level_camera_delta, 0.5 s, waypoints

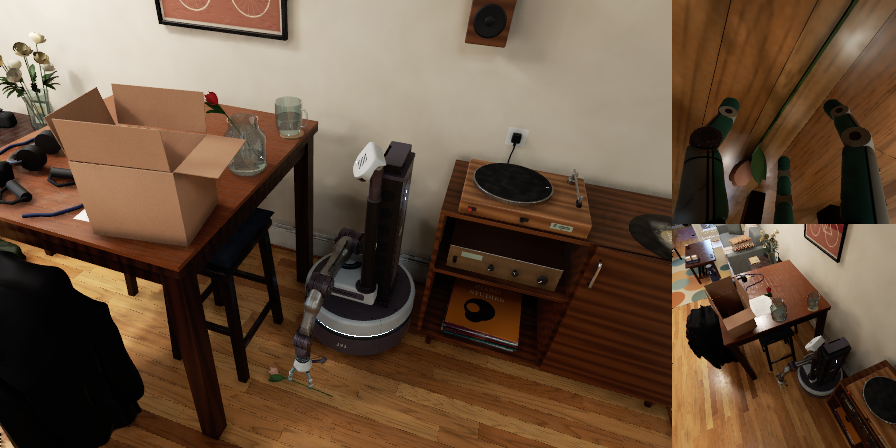R -88 1671 1169, -1 100 -3, -36 -3 -93, 92, tips 0 -56 127, 44 26 128, -44 26 128. Camera 1729, 2 59 81, 100 -3 0

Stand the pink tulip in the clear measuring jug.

R500500502500500500527t500490496i512507495m488507495
